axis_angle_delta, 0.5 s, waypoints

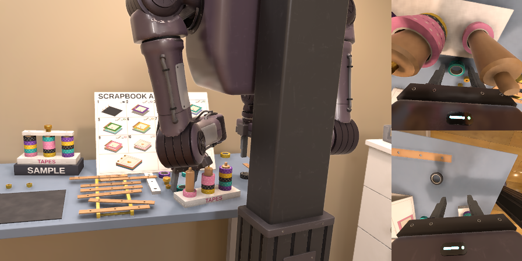R 346 -201 104, 0 0 -100, -100 -9 0, 51. L 369 27 17, 26 3 -97, -14 99 0, 56. Base. Camera -691 471 472, 89 -40 -23, -41 -91 4

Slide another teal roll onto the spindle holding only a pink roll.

right position: -0.1 0.1 0.0; rotation: 0.32 0.38 0.87 0.5
left position: 0.0 0.0 0.0; rotation: -0.11 -0.29 -0.95 0.5; gripper: 3.6
base: 0.0 0.1 0.0
